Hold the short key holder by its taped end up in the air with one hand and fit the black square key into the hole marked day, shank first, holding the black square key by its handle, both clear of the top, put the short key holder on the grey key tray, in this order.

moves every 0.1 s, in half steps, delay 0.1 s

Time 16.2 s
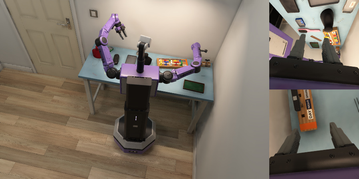C552 R697904666547588495488500401074e652847587 L489844683547582467558500582042e437810623

R521534530498500501500
R520546522
R517554510
R514550503
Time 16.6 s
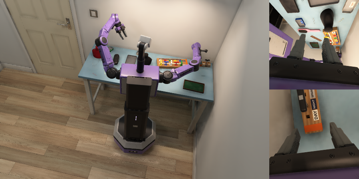C552 R700909670546588494488499401074e650849594 L489844683547582467558500582042e437810622

R510540498
R508530499
R504520498
R502510499
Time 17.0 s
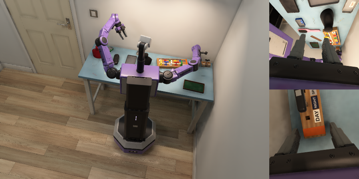C552 R701916670546588494488499401074e649852595 L489844683547582467558500582042e437810623

hold
hold
hold
R500500500500500500460
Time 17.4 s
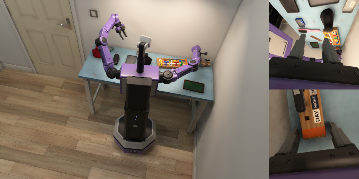C552 R701916670546588494488500401074e649852595 L489844683547582467558500582042e437810623

R500500500500500500460
R500500500500500500460
R500500500500500500460
R500500500500500500490
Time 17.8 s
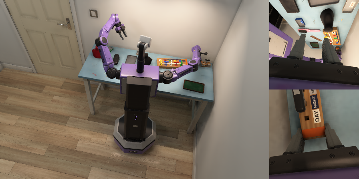C552 R701917670546588494488500401050e649852595 L489844683547582467558500582042e437810623

R500500500500500500490
R498486501500500500490
R497460499
R494424500
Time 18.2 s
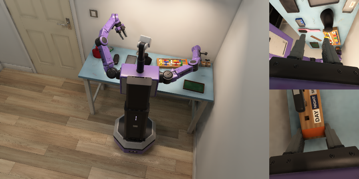C552 R701915670546589494488500401050e649851595 L489844683547582467558500582042e437810623

R491390499e504468488
R487366499
R482354499499498498500
R467356499499490498500
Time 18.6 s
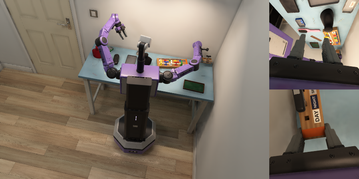C552 R700896670546589494488500401050e650845592 L489844683547582467558500582042e437810623

R438372498499476498500
R404400499500460500500
R376438498500448500500
R356468498500438500500
